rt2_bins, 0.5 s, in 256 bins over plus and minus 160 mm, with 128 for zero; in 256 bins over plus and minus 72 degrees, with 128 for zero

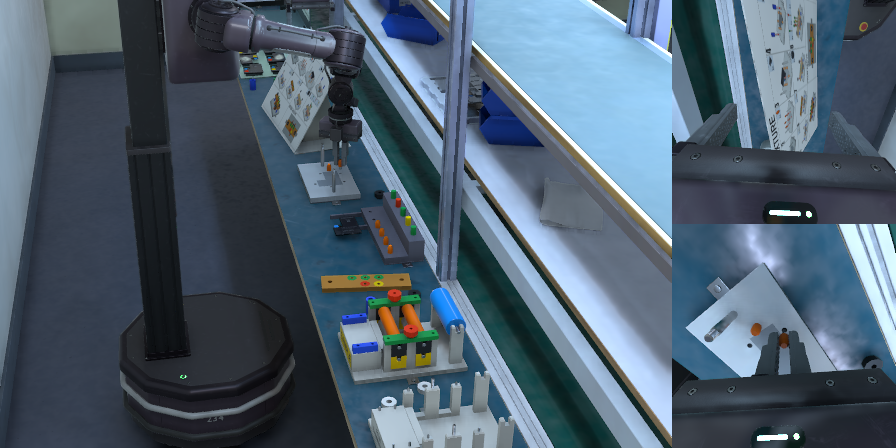R 408 -11 56, 0 0 -100, 86 -50 0, 11. L 391 349 316, 0 0 -100, -100 8 0, 110. Base. Camera -98 -2500 1238, 17 86 -48, 98 -20 0

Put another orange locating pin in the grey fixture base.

0 128 128 122 128 128 128 255 128 128 128 128 128 128 0 128 128 128
